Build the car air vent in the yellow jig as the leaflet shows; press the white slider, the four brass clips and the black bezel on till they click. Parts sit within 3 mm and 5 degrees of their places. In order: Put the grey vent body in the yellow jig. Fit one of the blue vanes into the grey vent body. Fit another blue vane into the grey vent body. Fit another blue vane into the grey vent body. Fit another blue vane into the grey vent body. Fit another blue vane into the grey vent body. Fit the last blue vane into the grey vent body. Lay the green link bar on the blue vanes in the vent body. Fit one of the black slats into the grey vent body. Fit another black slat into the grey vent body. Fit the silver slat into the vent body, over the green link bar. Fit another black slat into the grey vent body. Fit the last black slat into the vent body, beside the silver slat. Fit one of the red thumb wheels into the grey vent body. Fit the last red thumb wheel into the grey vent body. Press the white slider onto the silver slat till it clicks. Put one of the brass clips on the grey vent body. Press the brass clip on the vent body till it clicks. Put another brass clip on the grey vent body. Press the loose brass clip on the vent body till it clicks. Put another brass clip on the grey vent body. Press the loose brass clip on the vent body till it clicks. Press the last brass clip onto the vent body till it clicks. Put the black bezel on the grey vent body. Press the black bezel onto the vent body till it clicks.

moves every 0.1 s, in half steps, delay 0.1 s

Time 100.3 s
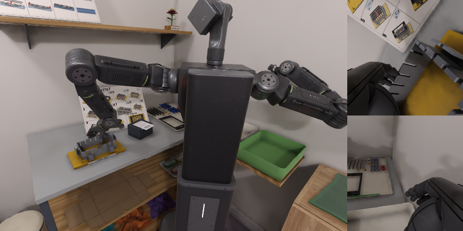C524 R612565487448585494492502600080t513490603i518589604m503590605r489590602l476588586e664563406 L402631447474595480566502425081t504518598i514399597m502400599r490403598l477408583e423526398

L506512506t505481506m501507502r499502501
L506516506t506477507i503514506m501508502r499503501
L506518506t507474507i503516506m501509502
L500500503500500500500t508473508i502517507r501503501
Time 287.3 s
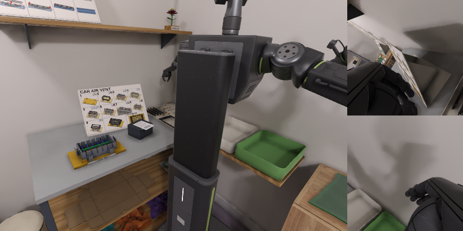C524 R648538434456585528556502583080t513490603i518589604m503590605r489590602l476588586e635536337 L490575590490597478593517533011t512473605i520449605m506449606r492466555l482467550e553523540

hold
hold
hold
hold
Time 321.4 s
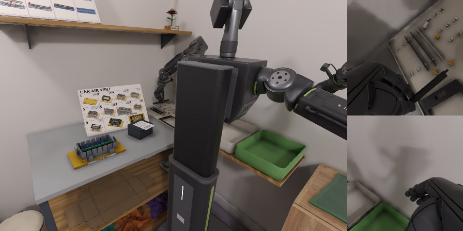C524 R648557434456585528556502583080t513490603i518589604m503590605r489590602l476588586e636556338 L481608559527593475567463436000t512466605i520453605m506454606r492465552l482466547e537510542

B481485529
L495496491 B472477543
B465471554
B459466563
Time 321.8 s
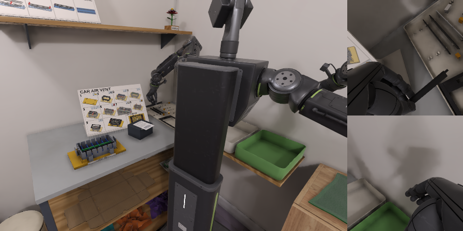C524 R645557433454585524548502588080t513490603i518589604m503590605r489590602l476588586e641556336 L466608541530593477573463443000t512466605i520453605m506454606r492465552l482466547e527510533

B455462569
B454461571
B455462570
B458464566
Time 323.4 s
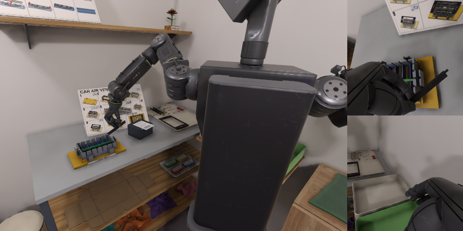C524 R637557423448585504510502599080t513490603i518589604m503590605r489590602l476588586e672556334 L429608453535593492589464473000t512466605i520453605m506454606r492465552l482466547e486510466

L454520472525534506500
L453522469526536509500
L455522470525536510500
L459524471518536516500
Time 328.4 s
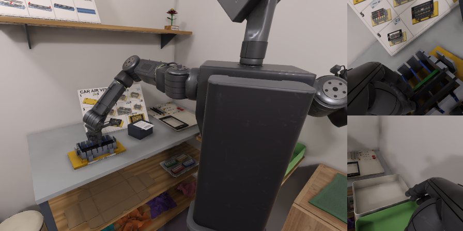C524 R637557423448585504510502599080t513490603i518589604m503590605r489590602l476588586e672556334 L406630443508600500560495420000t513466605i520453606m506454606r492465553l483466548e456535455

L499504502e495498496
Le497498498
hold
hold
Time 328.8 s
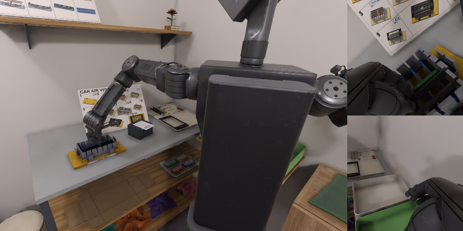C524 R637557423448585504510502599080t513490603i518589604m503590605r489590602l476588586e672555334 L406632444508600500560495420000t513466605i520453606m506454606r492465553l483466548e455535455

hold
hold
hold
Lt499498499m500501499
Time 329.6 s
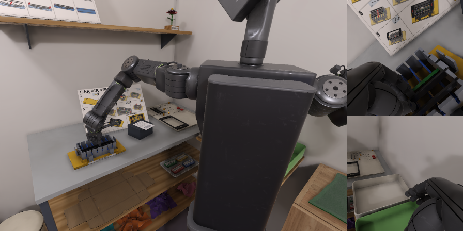C524 R637557423448585504510502599080t513490603i518589604m503590605r489590602l476588586e672555334 L406632444508600500560495420002t513467605i520453606m506453606r492465553l483466548e455535455

Lt500503500i500497500m500497500
Lt500505500i500496500m500496500
Li500499500r500500501l500500501
hold
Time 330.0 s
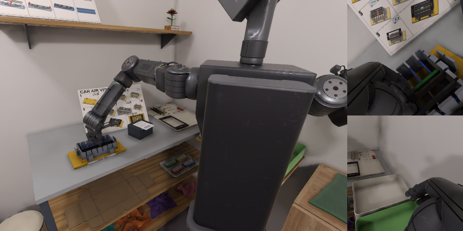C524 R637557423448585504510502599080t513490603i518589604m503590605r489590602l476588586e672555334 L406632444508600500560495420009t513471605i520449606m506450606r492465553l483466548e455535455

Lt500502500r500500501
Lr500501501l500501501
Lt500502500
L500496497
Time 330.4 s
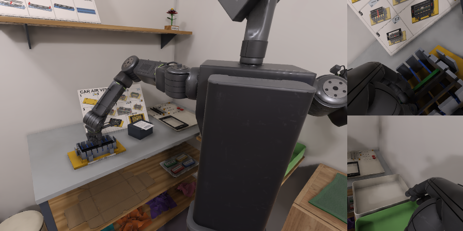C524 R637557423448585504510502599080t513490603i518589604m503590605r489590602l476588586e672555334 L406632444508600500560495420009t513471605i520449606m506449606r492466555l482467549e455535455

L501480498499498502500
L504464498498496503500t499503500
L507456497495494506500t500502500
L508458499494492508500t500499500
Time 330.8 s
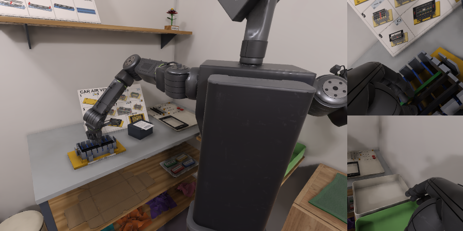C524 R636557423448585504510502599080t513490603i518589604m503590605r489590602l476588586e672555334 L406628444507600499561495421012t512473605i520449606m506449606r492466555l482467550e456534456

L507472497t500499500
L504486498
hold
hold
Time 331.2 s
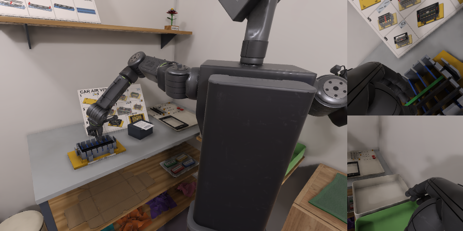C524 R637557423448585504510502599080t513490603i518589604m503590605r489590602l476588586e672555334 L407624444504600497564495423011t513472604i520449606m506449606r492466555l482467550e461531459

L510482510
L525466523497502500500
L547456548490508503500e570458536
L564454568483514507500e603452545
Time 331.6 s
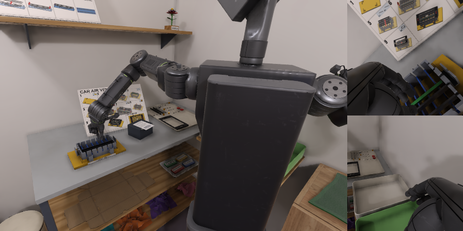C524 R636557423448585504510502599080t513490603i518589604m503590605r489590602l476588586e672555334 L409620446503600496563495423011t513472604i520449606m506449606r492466555l482467550e464529461

L580458584477518508500e623456544
L585466591474522509500e632460539
L586474589479526509500e628466528
L584480585484530508500
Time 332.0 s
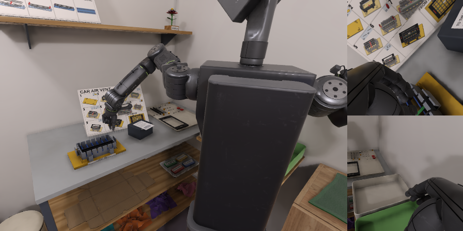C524 R637557423448585504510502599080t513490603i518589604m503590605r489590602l476588586e672555334 L424613462496598482553486417011t513472604i520449606m506449606r492466555l482467550e488520469

L584484582487536508500
L585486584490540507500
L589490589491542506500e590486498
L592490591494544505500e586486493
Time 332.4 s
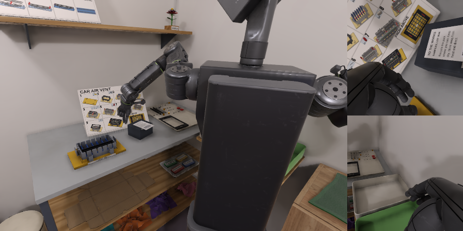C524 R637557423448585504510502599080t513490603i518589604m503590605r489590602l476588586e672556334 L438611476487596476535482408011t513472604i520449606m506449606r492466555l482467550e506518470

L589490589494542505500e579486490
L584492582494538505500e570490489
L568492566495532504500e554492490
L549496548496522502500e536492491
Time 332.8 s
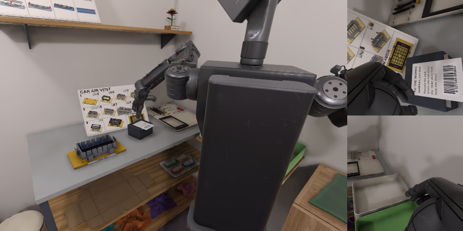C524 R637557423448585504510502599080t513490603i518589604m503590605r489590602l476588586e672556334 L451610489479595476516480403011t513472604i520449606m506449606r492466555l482467550e516516469

L527496527499514502500
hold
hold
hold
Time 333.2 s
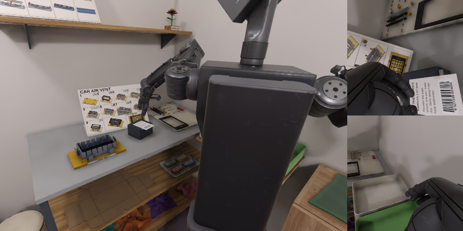C524 R637557423448585504510502599080t513490603i518589604m503590605r489590602l476588586e672556334 L456609494476594477508479403011t513472604i520449606m506449606r492466555l482467550e520515468

hold
hold
hold
L497500498
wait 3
B501500500
B506504495
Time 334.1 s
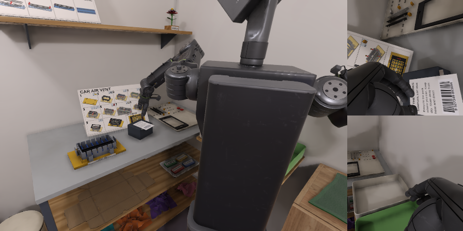C524 R637557423448585504510502599080t513490603i518589604m503590605r489590602l476588586e672556334 L455609494476594477508479403011t513472604i520449606m506449606r492466555l482467550e520516468

B516511485
B527519474
B537525466
B544530460
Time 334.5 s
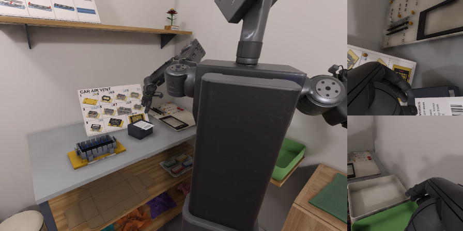C524 R637557427448585507516501599080t513490603i518589604m503590605r489590602l476588586e668556336 L460608508475595479502479402011t513472604i520449606m506449606r492466555l482467550e522516477

B549533455
B551534453
B550532454
B546530457
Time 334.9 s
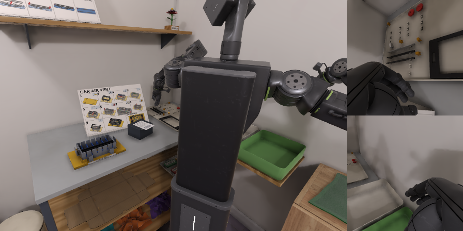C524 R637557441450585514529502596080t513490603i518589604m503590605r489590602l476588586e657556345 L473610545472594482489479403011t513472604i520449606m506449606r492466555l482467550e530516504

B539526463
B530521471
B520514481
hold
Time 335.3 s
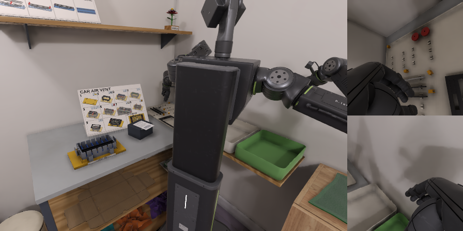C524 R639557450451585519539502592080t513490603i518589604m503590605r489590602l476588586e647556353 L487610572471594485479478405011t513472604i520449606m506449606r492466555l482467550e542515527

hold
hold
hold
hold
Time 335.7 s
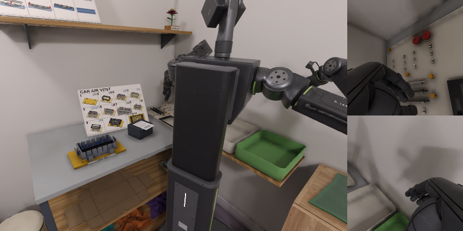C524 R640557448451585519539501592080t513490603i518589604m503590605r489590602l476588586e646556353 L488609571471595486479479405011t513472604i520449606m506449606r492466555l482467550e542515527

hold
L497502501
hold
hold
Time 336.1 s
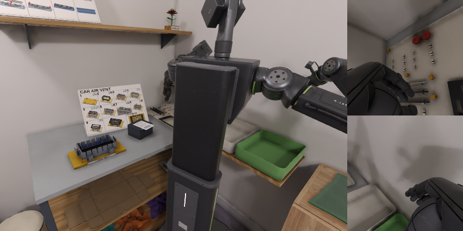C524 R640557450451585519539502592080t513490603i518589604m503590605r489590602l476588586e647556354 L488609572471594485479479405011t513472604i520449606m506449606r492466555l482467550e542516527

hold
hold
hold
L492510512509510497500
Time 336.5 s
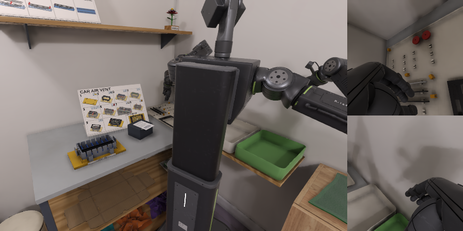C524 R640557450451585519539502592080t513490603i518589604m503590605r489590602l476588586e647556354 L488609572470594486479479405011t513472604i520449606m506449606r492466555l482467550e542516527

L485520527516520495500
L478528539525528494500
L475532544530530493500
L474534546532532492500
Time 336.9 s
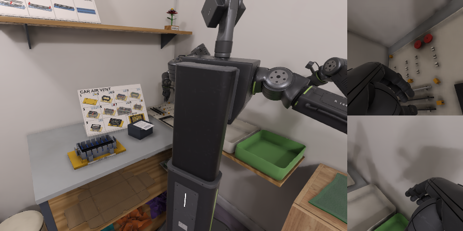C524 R640557449451585519539502592080t513490603i518589604m503590605r489590602l476588586e647556354 L485613578473596500465490407011t513472604i520449606m506449606r492466555l482467550e538523531

L474536546530534491500
L474536546527534490500e437562530
L477538545518534489500e427554528
L478538547505534485500
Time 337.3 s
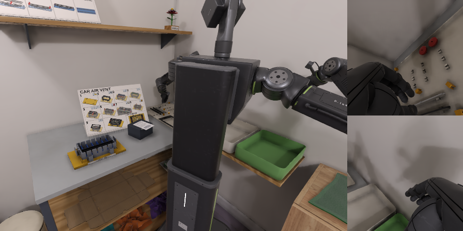C524 R640557450451585519539502592080t513490603i518589604m503590605r489590602l476588586e647556354 L482619585479596517450505414011t513472604i520449606m506449606r492466555l482467550e532532535

L480538546493536483500
L482540547483536482500
L484540543480536483500
L484538541480532485500
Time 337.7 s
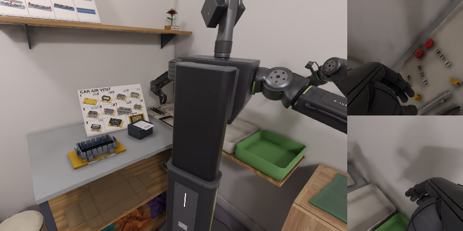C524 R640557450451585519539502592080t513490603i518589604m503590605r489590602l476588586e647556354 L480626593492598516434507425011t513472604i520449606m506449606r492466555l482467550e518540538

L483538539483528488500
L484536537488518492500
L485534531
L491522522
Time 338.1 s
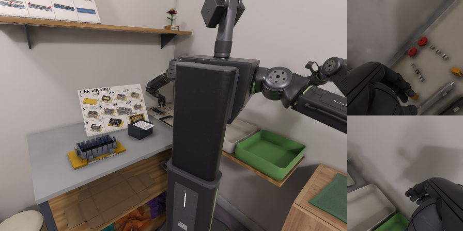C524 R640557450451585519539502592080t513490603i518589604m503590605r489590602l476588586e647556354 L477633600500600507424504435011t513472604i520449606m506449606r492466555l482467550e502552538

hold
L499502504503500499500
hold
L501498498
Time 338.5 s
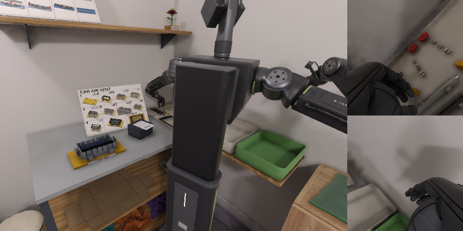C524 R640557450451585519539502592080t513490603i518589604m503590605r489590602l476588586e647556354 L477635602501600507423505436011t513472604i520449606m506449606r492466555l482467550e497557536

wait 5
L501498498
hold
hold
L501514496
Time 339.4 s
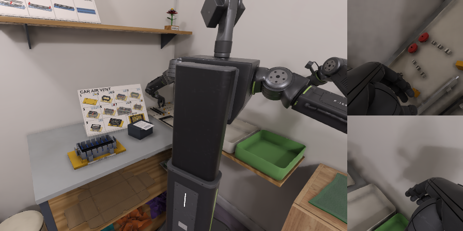C524 R640557450451585519539502592080t513490603i518589604m503590605r489590602l476588586e647556354 L477635602501600507423505436011t513472604i520449606m506449606r492466555l482467550e497557536

L499530496
L499538496
L499536497
L501524498
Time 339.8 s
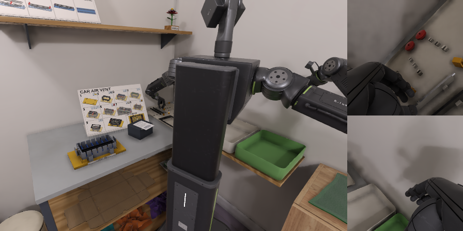C524 R640557450451585519539502592080t513490603i518589604m503590605r489590602l476588586e647556354 L477639602501600507423505436011t513472604i520449606m506449606r492466555l482467550e495560535

L499512497
Lm499500500
hold
hold
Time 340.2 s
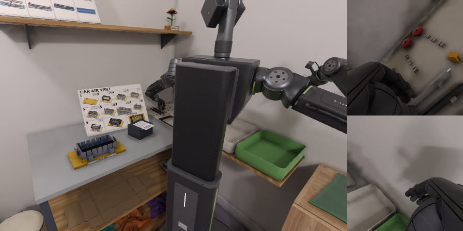C524 R640557449451585519539502592080t513490603i518589604m503590605r489590602l476588586e647556354 L477642602501600507423506436011t513472604i520449606m506449605r492466555l482467550e493563534

Lt500497500i500504500m500503500
Lt500495500i500506500m500505500
Lt500495500i499506500
Lt500495500i499506500m500504501
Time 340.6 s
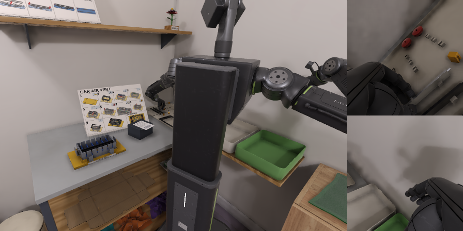C524 R640557450451585519539502592080t513490603i518589604m503590605r489590602l476588586e647556354 L477642602501600508424506436005t513470605i521452606m505453605r492466555l482467550e493563534

Lt500498500m500499501
Lt500495498i499503498m500500499
Lt501490496i499504497m500502497r500500498l500500498
Li499504498m500503498l501500498
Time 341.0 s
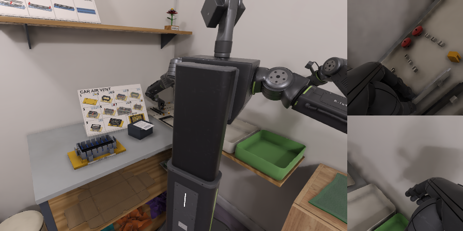C524 R640557450451585519539502592080t513490603i518589604m503590605r489590602l476588586e647556354 L477642602501600507424505436000t512468605i520456606m505455605r492466555l482467550e493563534

Li499505498r500500497
Ll501500498
Lm500504499r500500498
L501490498t501494498i499504499m500502500r500500498l500500498
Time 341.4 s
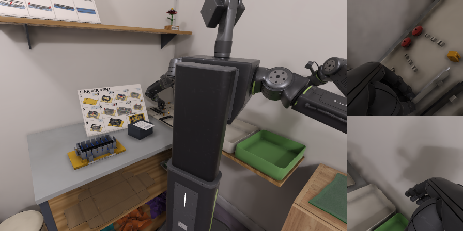C524 R640557450451585519539502592080t513490603i518589604m503590605r489590602l476588586e647556354 L477642602501600507423505436000t513467604i520456605m505455604r492466552l483467547e493563534

L501472498t501495499r500500498l500500498
L501456498t500496499i499503499m500501499r500499498l500499499
L499450497r499499499
L501458498t500496499i500502499r499499500
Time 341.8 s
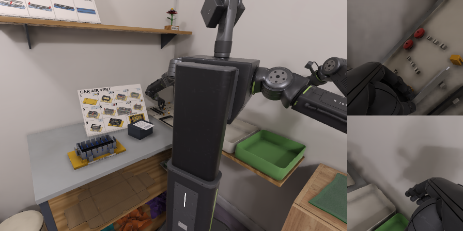C524 R640557450451585519539502592080t513490603i518589604m503590605r489590602l476588586e647556354 L477639602501600507423505436000t513468604i520456606m505455605r492466550l483467545e496560535

L499474497t501497499r500500501l500500501
Lr500500502
Li500501500l500500502
hold
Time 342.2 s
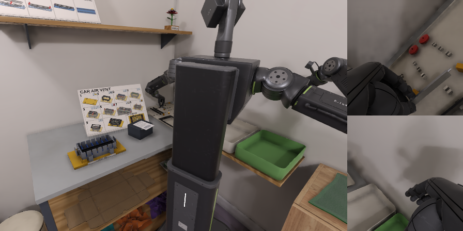C524 R640557450451585519539502592080t513490603i518589604m503590605r489590602l476588586e647556354 L477633602501600507423505436000t513468605i520456605m505455605r492466551l482467546e498556537

Lr500500501
L501496496t500498499i499502499
L509482491
L523468480500498500500
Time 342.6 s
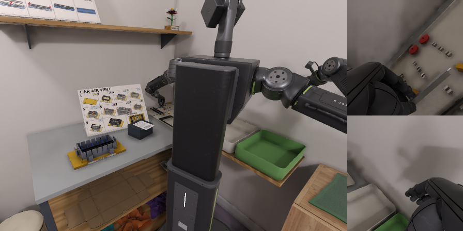C524 R640557450451585519539502592080t513490603i518589604m503590605r489590602l476588586e647556354 L477633602501600507423505436001t513468604i520456606m505455605r492466552l482466547e500555537

L539460465503490499500i500501500
L555456449503480497500m500501500
L568458436504470495500r500500501
L575462428504464493500
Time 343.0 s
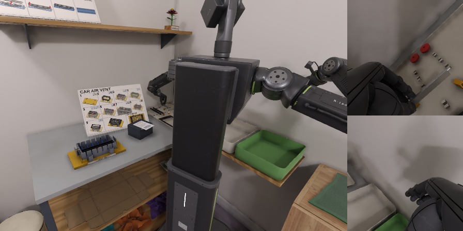C524 R640557450451585519539502592080t513490603i518589604m503590605r489590602l476588586e647556354 L482628597501600509427507432001t513468604i520455606m505455604r492466552l482466547e510548539

L575464426507462492500e603424482
L573466427506460494500e583412477
L569464432503460492500e568410474
L566462440501462492500e568422468
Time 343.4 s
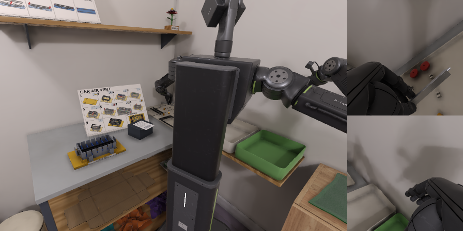C524 R640557450451585519539502592080t513490603i518589604m503590605r489590602l476588586e647555353 L495622586503599514444513418001t513468604i520455606m505455605r492466553l482466548e528535536

L563456449497462491500e563424462
L558452458496462492500e561428457
L547454467496464492500e552434458
L536460474496472494500e530438466
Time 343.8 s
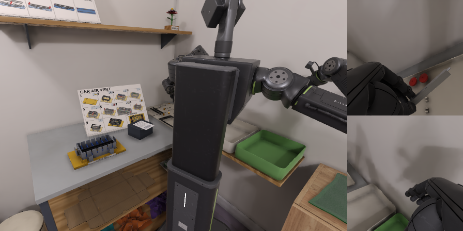C524 R640557450451585519539502592080t513490603i518589604m503590605r489590602l476588586e647556354 L506615577504599515464515408001t513468604i520455606m505455605r492466553l482466548e539522530

L520474484495482496500e513456479
L509488492e503476491
Le499492497
hold
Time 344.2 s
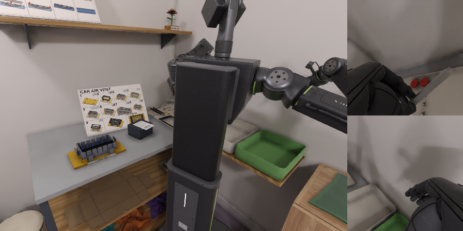C524 R640557449451585519539502592080t513490603i518589604m503590605r489590602l476588586e647556354 L511609574505599513477514404001t513468604i520455606m505455605r492466553l482466548e543513526

hold
hold
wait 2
L497500501
hold
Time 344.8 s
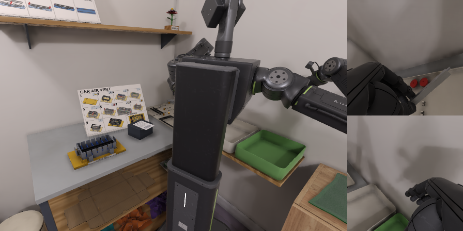C524 R640557449451585519539502592080t513490603i518589604m503590605r489590602l476588586e647556354 L511609574505599513477514404001t513468604i520455606m505455605r492466553l482466548e543513526

hold
hold
B499500501
B494498508
B484495520
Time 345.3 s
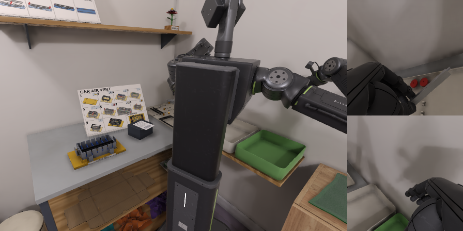C524 R640557450451585519539502592080t513490603i518589604m503590605r489590602l476588586e647556354 L511610574505599513477514404001t513468604i520455606m505455605r492466553l482466548e542513526

B473491535
L495494492503500499500 B463487548
B455484559
B450482566
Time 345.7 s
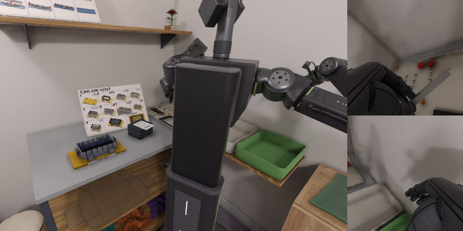C524 R633557449450585514530502595080t513490603i518589604m503590605r489590602l476588586e650556353 L493610560504599513487514402001t513468604i520455606m505455605r492466553l482466548e529513514

L501500498 B447481570
B446480571
B448480569
B452482564
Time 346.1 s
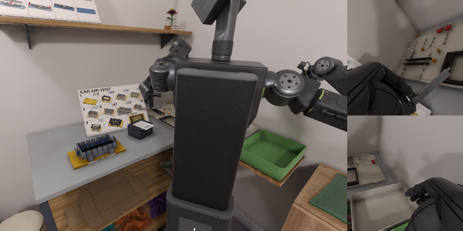C524 R620557443448585503509502600080t513490603i518589604m503590605r489590602l476588586e656556354 L460610523501599514508514401001t513468604i520455606m505455605r492466553l482466548e505513487

B458485555
B467489544
B477493531
B488496516
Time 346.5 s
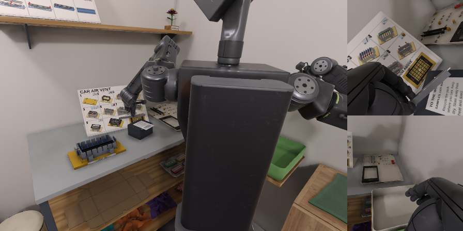C524 R611557437448585495492502600080t513490603i518589604m503590605r489590602l476588586e662556356 L440609488498599515524515404001t513468604i520455606m505455605r492466553l482466548e490514461

hold
hold
hold
hold
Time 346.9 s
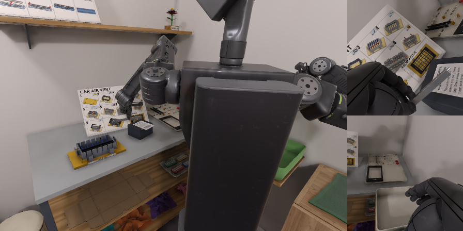C524 R610557437448585493490502599080t513490603i518589604m503590605r489590602l476588586e663556356 L437610483498599514527514405001t513468604i520455606m505455605r492466553l482466548e488514456

hold
L479504484497494497500
L456512473495486491500
L427522456491476487500
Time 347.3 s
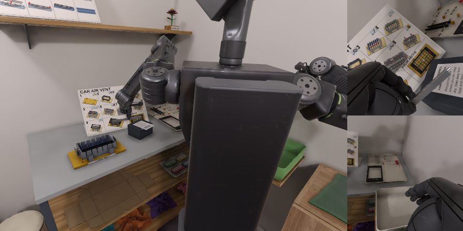C524 R610557436448585493490502599080t513490603i518589604m503590605r489590602l476588586e663556356 L436610482498599514528514405001t513468604i520455606m505455605r492466553l482466548e487514456

L406526439488470484500e408508495
L399530422485466487500e406512492
L402530408483464491500e414516489
L415530396480464502500e444526495
